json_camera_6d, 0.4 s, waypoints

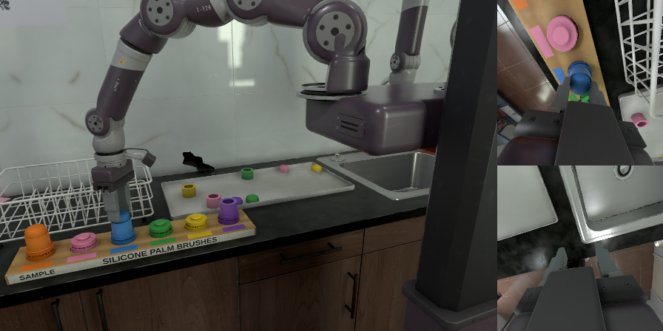R 446 -96 1063, -1 90 43, 97 -9 22, 55. L -311 112 813, 2 95 31, 20 -31 93, 37. Base. Camera 451, -2 -95 -31
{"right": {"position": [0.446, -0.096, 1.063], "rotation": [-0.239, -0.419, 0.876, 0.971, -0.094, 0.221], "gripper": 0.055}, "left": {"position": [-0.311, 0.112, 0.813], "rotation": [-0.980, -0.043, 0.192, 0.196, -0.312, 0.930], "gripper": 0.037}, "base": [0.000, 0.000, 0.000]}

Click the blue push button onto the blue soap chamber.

{"right": {"position": [0.448, -0.096, 1.062], "rotation": [-0.239, -0.418, 0.876, 0.971, -0.092, 0.221], "gripper": 0.055}, "left": {"position": [-0.309, 0.125, 0.817], "rotation": [-0.980, -0.044, 0.192, 0.196, -0.312, 0.930], "gripper": 0.027}, "base": [0.000, 0.000, 0.000]}
